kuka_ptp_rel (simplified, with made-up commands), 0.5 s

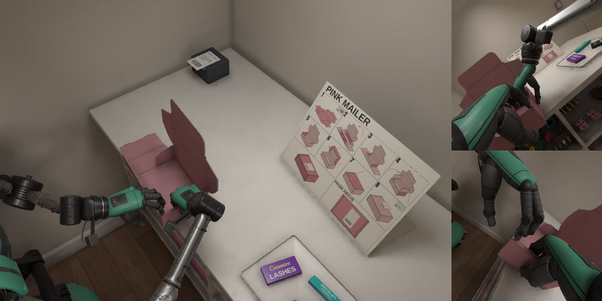R joints 62 37 -45 81 96 -78 -61, 555 -120 835, 0 14 -99, 3 99 14, 6, tips 15 38 123, 21 59 125, 4 59 124, -13 60 121, -28 57 109. L joints 38 8 -60 120 -21 -83 51, 471 -99 877, 44 -13 -89, -87 18 -45, 55, tips 15 -10 124, 21 -76 126, 4 -84 125, -12 -85 121, -27 -86 109. Torso joints 191. Base. Camera 287 -713 1820, 39 54 -75, 79 -61 -2

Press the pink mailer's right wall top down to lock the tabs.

R: PTP_REL {A1 -0.01, A2 -0.07, A3 -0.01, A4 -0.20, A5 0.01, A6 -0.01, A7 -0.13}
R: GRIP(0.0)
R: SET_index({index_x -0.8, index_y -1.0, index_z 0.0})
R: SET_middle({middle_x 0.0, middle_y -1.2, middle_z 0.3})
R: SET_little({little_x 0.2, little_y -1.3, little_z 0.9})
L: PTP_REL {A1 -0.13, A2 -0.29, A3 -0.09, A4 1.72, A5 -0.18, A6 -1.82, A7 -0.70}
L: GRIP(58.3)
L: SET_index({index_x 0.3, index_y -10.1, index_z 0.1})
